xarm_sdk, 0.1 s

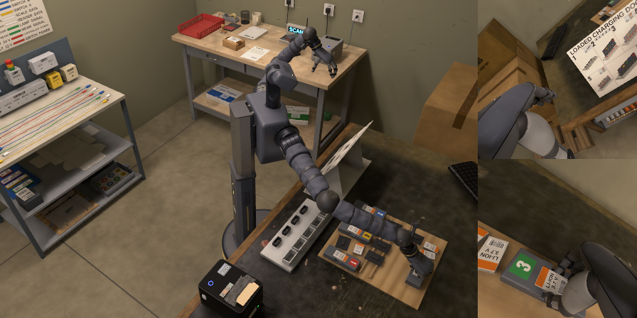R 427 -798 888, 11 10 -99, 60 -80 -1, 20, tips 15 22 124, 15 69 125, 7 45 63, -10 42 56, -22 41 51. L 420 250 1255, 0 0 -100, -65 76 0, 96, tips 15 12 123, 21 -106 124, 4 -106 125, -13 -107 122, -28 -104 102. Base. Camera -484 -1531 2362, 17 73 -66, 97 -26 -4
right.set_servo_cartesian([427.5, -797.8, 887.9, -179.2, -8.8, 36.8])
right.set_gripper_position(174)
right.move_thumb(14.6, 22.2, 124.0)
right.move_index(14.8, 68.6, 125.5)
right.move_middle(6.7, 45.1, 62.9)
right.move_ring(-10.4, 42.4, 56.0)
right.move_little(-21.9, 41.4, 51.1)
left.set_servo_cartesian([420.0, 249.8, 1254.9, 180.0, 0.2, -139.8])
left.set_gripper_position(850)
left.move_thumb(15.1, 12.0, 123.1)
left.move_index(21.1, -105.7, 124.2)
left.move_middle(4.0, -106.2, 125.3)
left.move_ring(-12.5, -106.9, 121.5)
left.move_little(-28.1, -104.4, 102.2)
base.move(0.0, 0.0, 0.0)

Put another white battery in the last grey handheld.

right.set_servo_cartesian([427.6, -797.6, 887.7, -179.0, -9.0, 36.8])
right.set_gripper_position(193)
right.move_thumb(14.6, 20.2, 124.0)
right.move_index(14.8, 70.6, 125.5)
right.move_middle(6.7, 45.2, 62.9)
right.move_ring(-10.7, 42.6, 55.7)
right.move_little(-21.4, 41.4, 51.0)
left.set_servo_cartesian([419.9, 250.0, 1254.9, 180.0, 0.2, -139.7])
